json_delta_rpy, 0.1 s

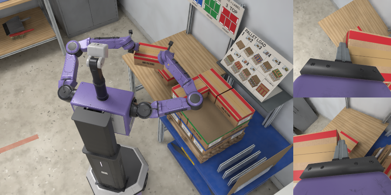R 563 -272 388, 79 6 -62, 5 -100 -4, 0. L 562 -43 387, 61 -6 -79, -4 -100 5, 0. Base. Camera -777 -501 1705, 57 17 -80, 26 -97 -2

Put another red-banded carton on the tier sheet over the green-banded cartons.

{"left": {"grip": 0.01}, "base": {"forward": -23.1, "left": 0.0, "turn_left": 0.2}}
